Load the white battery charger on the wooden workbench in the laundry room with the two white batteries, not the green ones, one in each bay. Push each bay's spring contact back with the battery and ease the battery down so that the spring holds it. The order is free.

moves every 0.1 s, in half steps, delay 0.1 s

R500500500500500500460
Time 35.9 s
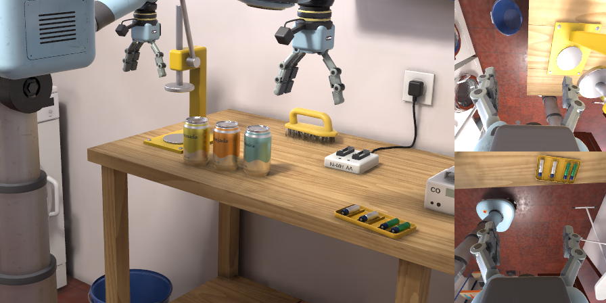C517 R541587607499600501578501437104e516524532 L445610771501600500578500437104e395569710

R499500498500488500460 L497500502
R499498498500468500460 L492498506
R497498500500446500460e501498502 L484498512
R498498501500426500460 L473498518
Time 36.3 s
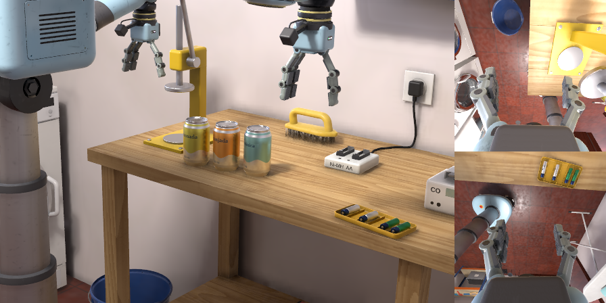C517 R541587607499600501590501456066e516524531 L444610772501600500578500437104e394569711

R500500500500408500460 L465500524
R500500500500398500472 L460498530
R498500501500392500500 L457498533
R499498498500390500500e501488502 L456498534
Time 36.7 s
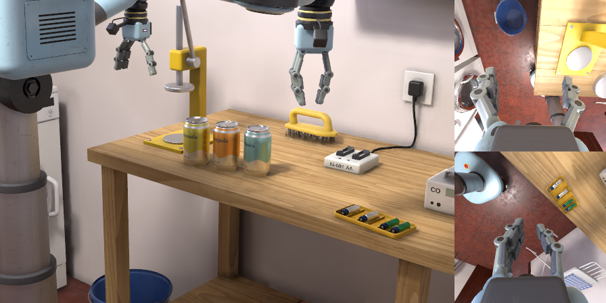C517 R541587607499600501597501526023e516527532 L436610778501600500578500437104e389568715

R499498498500390500500 L456500534
R499498498500390500500 L456500534
R498500501500396500500 L460500530
R500500500500404500500 L465498527
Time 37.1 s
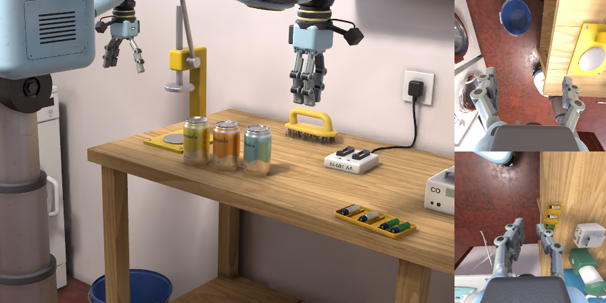C517 R541587607499600500550500587023e516525532 L427610786501600500577500437104e384567719

R500500500500418500500e497492500 L475498520
R502498499500436500500 L481498515
R500498500500460500500 L490500507
R498500501
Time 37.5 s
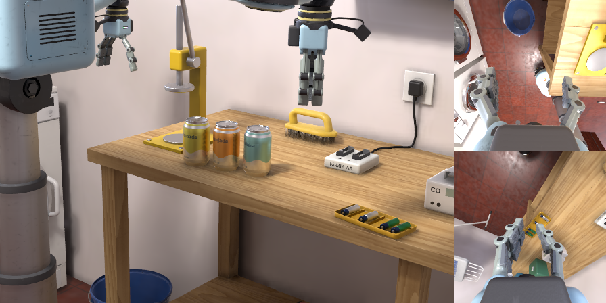C517 R541587607499600501504499600023e516526532 L423610789501600500577500437104e382565721

Re498486501
L499498498
hold
hold
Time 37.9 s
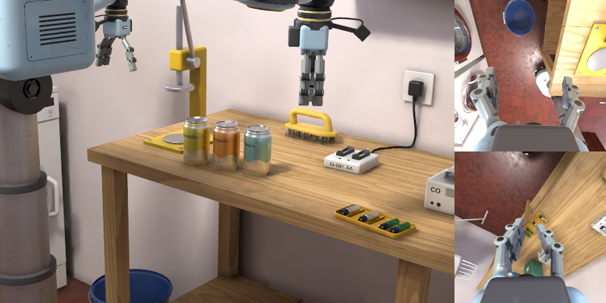C517 R541587607499600501503499600023e516525532 L423610789501600500578500437104e382566721

R504498499502498499500
R517496499502494496500e502508499
R540492500504488492500e500534503
R564490498504482489500
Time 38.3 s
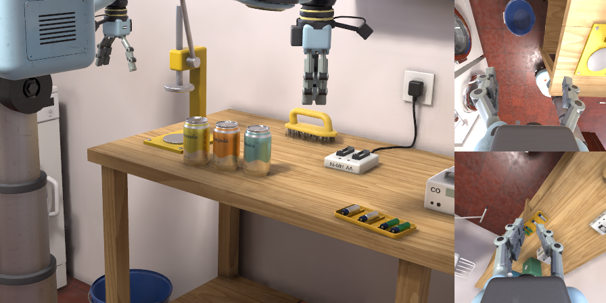C517 R545586608502600502499498600023e516527532 L423610789501600500578500437104e382565721

R583490497505476486500 L500500500
R590494496502470486500
R589498497500466487500
R578504503498462491500
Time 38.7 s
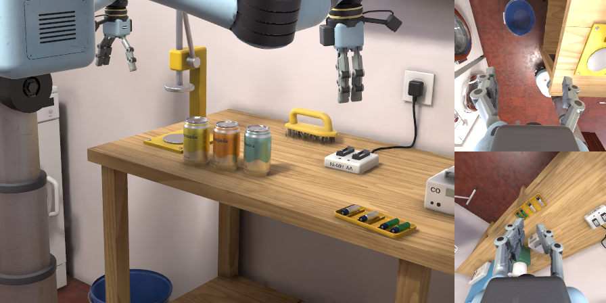C517 R563585607510599506478496597023e516543537 L423610789501600500578500437104e382565721

R562508508495462496500
R545512516493464500500
R530512522494466502500
R517510522495472504500
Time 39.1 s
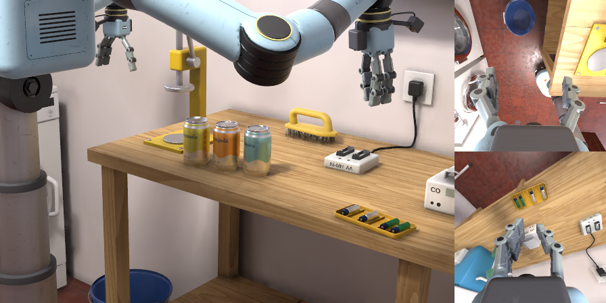C517 R574587610508600506453498588023e517557552 L423610789501600501578500437104e382565721

R508506517498480504500
R502504509498490501500
hold
R500498500
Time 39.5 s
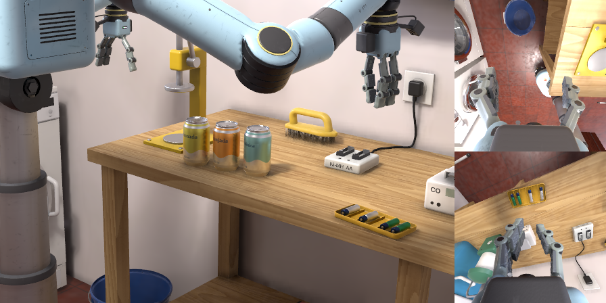C517 R575588613505600505445499583023e518560558 L423610789501600500578500437104e382565721

hold
hold
R499502498 L500502500
R499508498e500510497 L499508498e500510500
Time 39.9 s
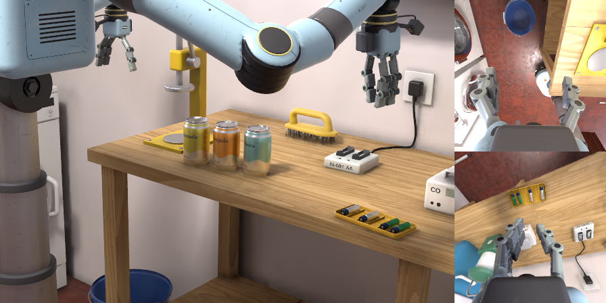C517 R575588613506600505445499583023e517560558 L423610789501600500578500437104e382565721

R500518500e502520499 L499518498e500522500
R500530500e500532500 L499532498e500534500
R500540500e499538498 L500540500e500540500
R499550498e499544498 L500550500e500544500
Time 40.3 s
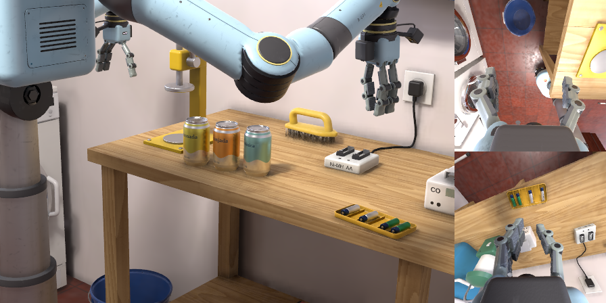C517 R575594613506600505445499583023e517566558 L423617789501600500578500437104e382572721

R499548498e499544498 L500548500e500544500
R500546500e499542498 L499546498e500544500
R500540500e502538499 L499538498e498542501
R497536500e502538499 L497536500e498540501
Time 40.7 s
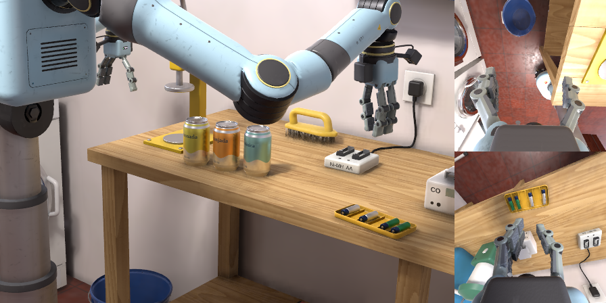C517 R575604613506600505445499583023e517575558 L423627789501600500578500437104e382581721

R499536498e502538499 L498538501e500540503
R499538498e502540499 L500538500e501542502
R500542500e502540499 L500540500e500544500
R500540500e502540499 L500540500e500544500
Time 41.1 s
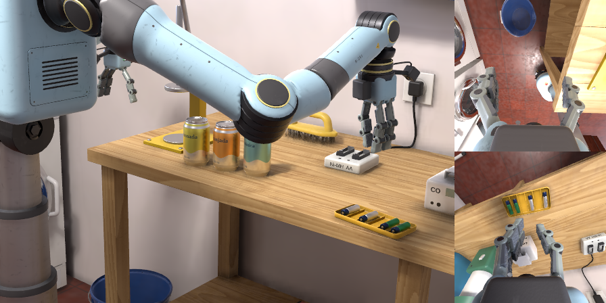C517 R575613613506600505445499583023e517583557 L423635789501600500578500437104e382590721

R500540500e502540499 L499542498e500544500
R499538498e502538499 L499538498e500544500
R499538498e502538499 L499538498e500544503
R500540500e502540499 L500540500e500544503
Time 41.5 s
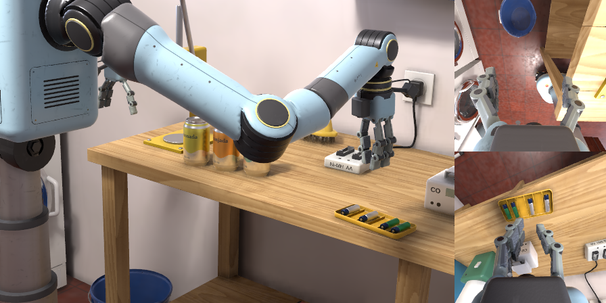C517 R575621613506600505445499583023e518592557 L423644789501600500578500437104e381599721

R498540501e502540499 L500540500e500544503
R498540501e503538498 L498540501e500544503
R499538498e502538496 L497538500e500544503
R499540498e502538496 L499540498e500546503
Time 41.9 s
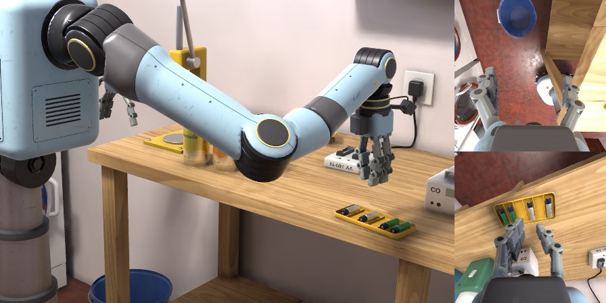C517 R575630613506600505445499583023e518600556 L423652789501600500578500437104e381609722

R500540500e503538498 L500540500e501546502
R500534500e503536498 L500536500e500544503
R500522500e506530498 L500522500e501540504
R499510498e505516496 L500510500e500524503
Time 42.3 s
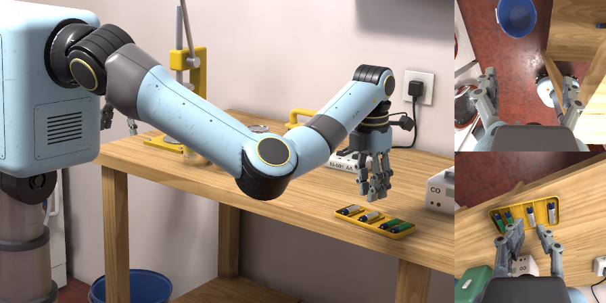C517 R575637613506600505445499583023e519607556 L423660789501600500578500437104e381618722

hold
hold
hold
hold
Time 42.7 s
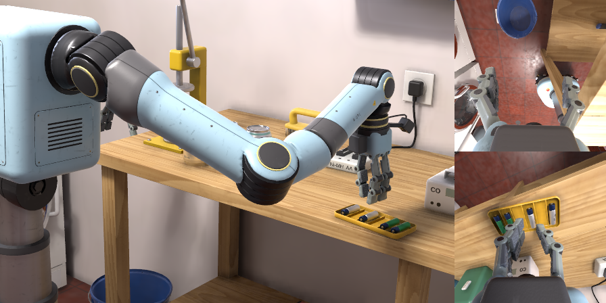C517 R575638613506600505445499583023e519608556 L423660789501600501578500437104e381619722

hold
R502518503496498505500 L499500498
R502536506493496508500
R502544509493494508500
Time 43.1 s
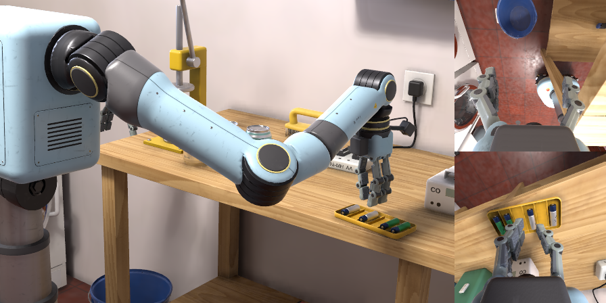C517 R575641613502600503444499583023e519611560 L423660789501600501578500437104e381619722

R502540506494496505500
R500530503495498504500
R498522501
R499510498
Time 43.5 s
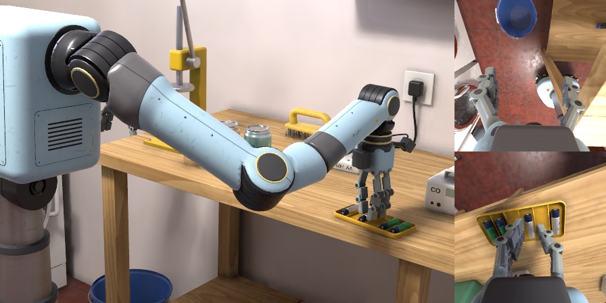C517 R576648614499600500442500581023e518615565 L423660789501600500578500437104e381619722

R499504498
hold
hold
R499502498500500500490
R499502498500500500490
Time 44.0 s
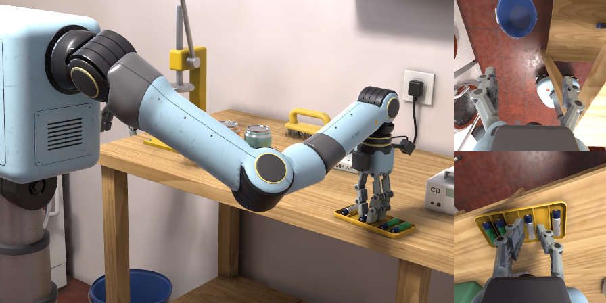C517 R576648614500600500442500581022e518615564 L423660789501600500578500437104e381619722

R500502500500500500490
R500502500500500500493
hold
hold
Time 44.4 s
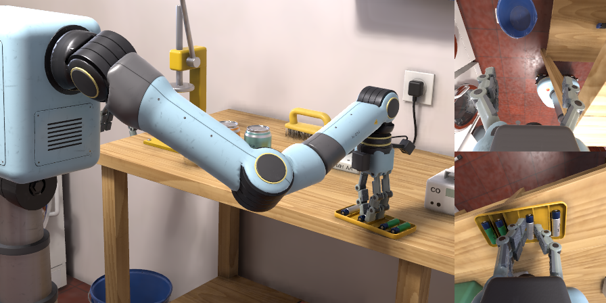C517 R576648614500600500442500581014e518615564 L423660789501600500578500437104e381619722

hold
hold
R501490502506502495500
R501466504515504486500
R499444518519518483500
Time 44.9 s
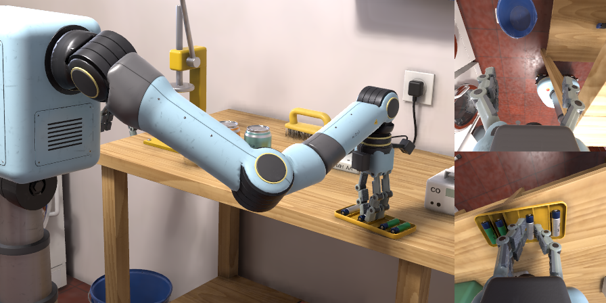C517 R576647615502600502443499582014e518613560 L423660789501600500578500437104e381619722

R492440539523540487500
R489448554522558493500
R488454560522566499500
R488464560521568501500
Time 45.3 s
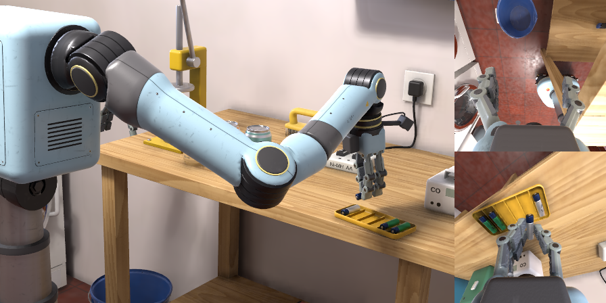C517 R574635623514598514471490595014e519611559 L423660789501600500578500437104e381619722

R488474560520568503500
R486486561519568505500
R486494561519568505500
R487498558520568507500
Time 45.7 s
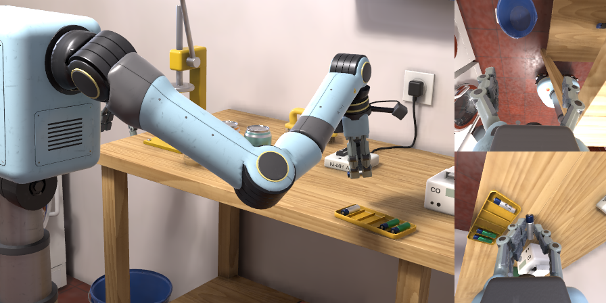C517 R572631636519596520520476595014e518617571 L423660789501600501578500437104e381619722

R487498558520568507500
R487500558520566510500
R485500559521566511500
R485500557521566511500
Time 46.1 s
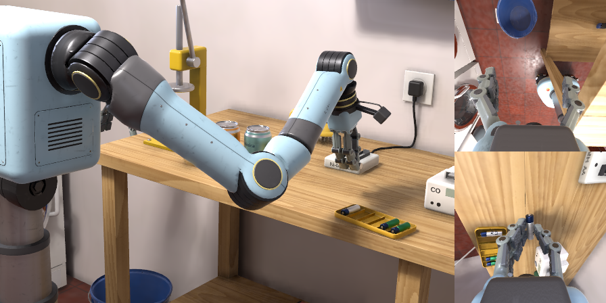C517 R569630648523594523564467570014e515622584 L423660789501600501578500437104e381619722

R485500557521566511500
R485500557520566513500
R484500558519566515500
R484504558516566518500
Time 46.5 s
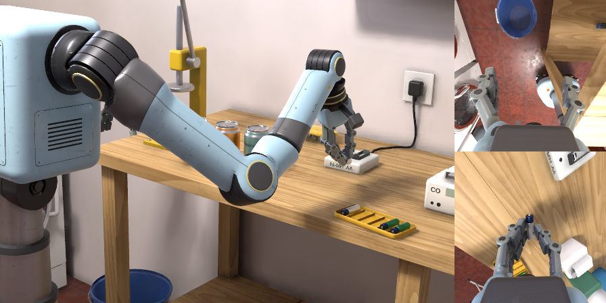C517 R566630661526593525591468527014e510625598 L423660789501600501578500437104e381619722

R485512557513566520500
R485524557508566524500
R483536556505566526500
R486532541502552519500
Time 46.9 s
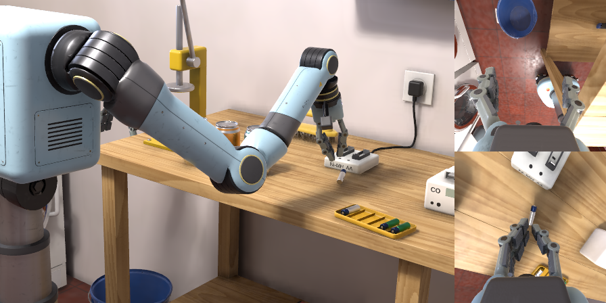C517 R563634673521596521596484478006e506624613 L423660789501600501578500437104e381619722

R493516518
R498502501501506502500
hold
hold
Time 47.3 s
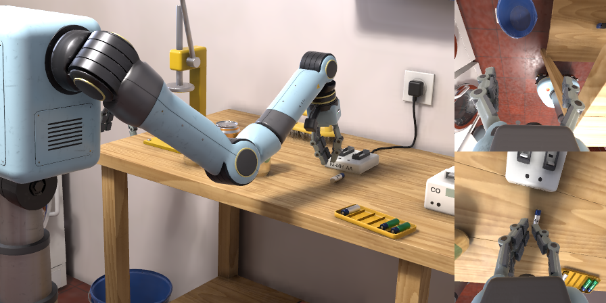C517 R562637677518597518592490461006e505623616 L423660789501600500578500437104e381619722

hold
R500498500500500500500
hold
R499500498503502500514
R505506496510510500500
